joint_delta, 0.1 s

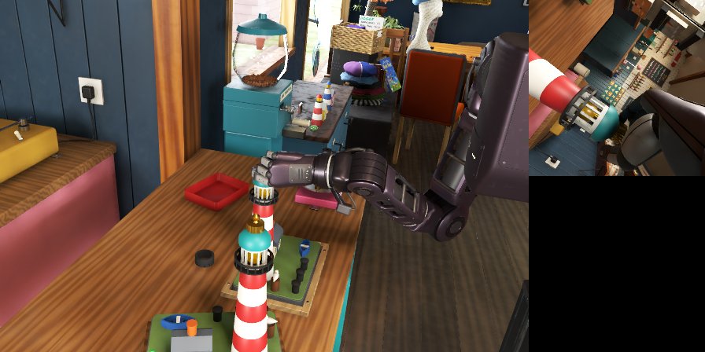R joints 7 1 -43 124 -52 -67 -41, 471 -29 266, 73 -66 -17, 67 74 0, 15, tips 13 20 103, 13 58 104, 5 38 55, -9 35 50, -18 34 44. Torso joints 826. Base. Camera 256 769 652, 23 -87 -44, -96 -28 5

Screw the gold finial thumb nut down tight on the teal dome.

R496496493501491500501507t499496501i499506501m500499505r500499504l500499503 B500500500
